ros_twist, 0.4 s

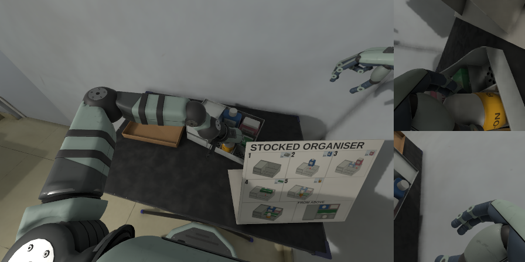R 555 -292 1091, 25 7 -97, 61 77 21, 40, tips 12 13 105, 20 66 106, 6 65 105, -8 34 55. L 494 -37 819, 39 8 -92, -26 97 -3, 39, tips 12 -12 105, 20 -64 105, 5 -65 105, -8 -35 47. Base. Head 13 51. Camera 128 16 1323, 61 14 -78, 22 -97 0

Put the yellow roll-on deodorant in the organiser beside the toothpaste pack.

right_twist: {linear: {x: 0.000, y: 0.000, z: 0.000}, angular: {x: 0.00, y: 0.00, z: 0.00}}
right_gripper: {position: 0.041}
right_thumb: {thumb_x: 0.000, thumb_y: 0.000, thumb_z: 0.000}
right_index: {index_x: 0.000, index_y: 0.000, index_z: 0.000}
right_middle: {middle_x: 0.000, middle_y: 0.000, middle_z: 0.000}
right_ring: {ring_x: 0.000, ring_y: 0.000, ring_z: 0.000}
left_twist: {linear: {x: 0.000, y: 0.000, z: 0.000}, angular: {x: 0.00, y: 0.00, z: 0.00}}
left_gripper: {position: 0.041}
left_thumb: {thumb_x: -0.004, thumb_y: 0.061, thumb_z: 0.012}
left_index: {index_x: 0.003, index_y: -0.031, index_z: 0.005}
left_middle: {middle_x: 0.000, middle_y: -0.034, middle_z: 0.008}
left_ring: {ring_x: 0.000, ring_y: 0.000, ring_z: 0.000}
cmd_vel: {linear: {x: 0.000, y: 0.000}, angular: {z: 0.000}}
head: {pan: 0.00, tilt: 0.00}
